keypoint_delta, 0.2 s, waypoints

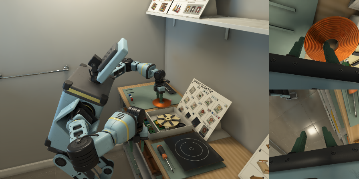R -17 704 807, -1 100 1, 100 1 1, 44. L 171 763 1467, 0 100 1, 28 1 -96, 53. Base. Camera 855, -2 42 91, 100 4 0

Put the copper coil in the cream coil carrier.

R500500500 L507499449496499510503501488 B500500500
